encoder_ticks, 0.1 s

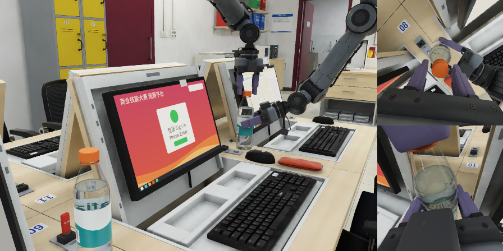R joints 0 -6 -10 34 -34 21 -35, 362 38 106, 63 68 -37, 73 -69 0, 63. L joints 44 15 -84 80 -72 -42 -64, 359 34 226, 0 0 -100, -50 -87 0, 47. Torso joints 735. Base. Camera -476 987 406, 75 -61 -24, -63 -78 1
2050,1980,1935,2431,1666,2291,1650,63,2550,2219,1094,2956,1229,1574,1315,47,735,0,0,2048

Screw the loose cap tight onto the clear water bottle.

2049,1981,1936,2433,1666,2290,1651,94,2556,2224,1101,2973,1211,1579,1326,47,735,0,0,2048
